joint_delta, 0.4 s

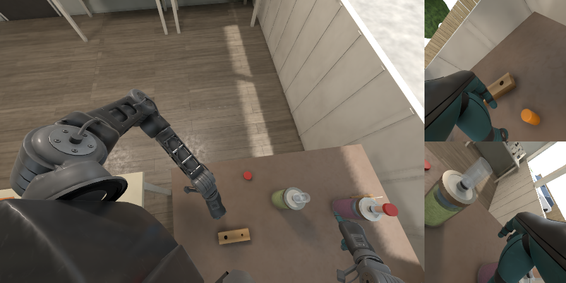R joints 19 65 -45 103 54 -32 -22, 520 -332 218, 27 -21 -94, 64 77 1, 72, tips 15 -12 123, 15 106 123, 7 43 74, -10 41 66. L joints 34 43 -99 115 40 -32 -34, 204 18 107, 18 -8 -98, 33 94 -1, 24, tips 15 -20 124, 15 -75 126, 6 -43 74, -10 -40 66. Torso joints 583. Base. Head 52 69. Camera 194 44 921, 22 28 -93, 78 -62 0

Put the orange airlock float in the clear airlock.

R500500500500499500501500t501500500m500500500r500500499 L464508482501415531470501t500500500i500500500m500500501r500500501 B500500500
